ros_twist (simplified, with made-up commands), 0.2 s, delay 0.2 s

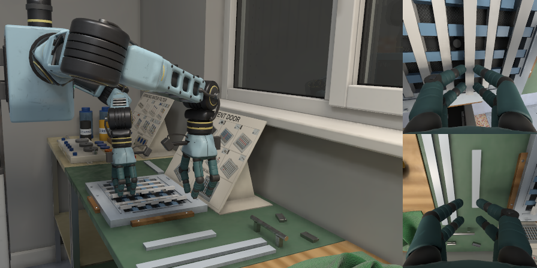R 347 -374 135, 0 0 -100, 1 100 0, 21, tips 19 -19 131, 19 19 131, -19 19 131, -19 -19 131. L 264 -57 40, 1 -17 -99, -1 -99 17, 11, tips 19 13 131, 19 -14 131, -19 -14 130, -19 13 131. Base. Camera -47 -1134 421, 46 87 -18, 89 -46 3

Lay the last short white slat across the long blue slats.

right_twist: {linear: {x: 0.000, y: 0.000, z: 0.000}, angular: {x: 0.00, y: 0.00, z: 0.00}}
right_gripper: {position: 0.022}
right_thumb: {thumb_x: 0.000, thumb_y: 0.000, thumb_z: 0.000}
right_index: {index_x: 0.000, index_y: 0.000, index_z: 0.000}
right_middle: {middle_x: 0.000, middle_y: 0.000, middle_z: 0.000}
right_ring: {ring_x: 0.000, ring_y: 0.000, ring_z: 0.000}
left_twist: {linear: {x: 0.001, y: -0.002, z: -0.016}, angular: {x: 0.00, y: 0.00, z: 0.00}}
left_gripper: {position: 0.000}
left_thumb: {thumb_x: 0.000, thumb_y: 0.000, thumb_z: 0.000}
left_index: {index_x: 0.000, index_y: 0.000, index_z: 0.000}
left_middle: {middle_x: 0.000, middle_y: 0.000, middle_z: 0.000}
left_ring: {ring_x: 0.000, ring_y: 0.000, ring_z: 0.000}
cmd_vel: {linear: {x: 0.000, y: 0.000}, angular: {z: 0.00}}
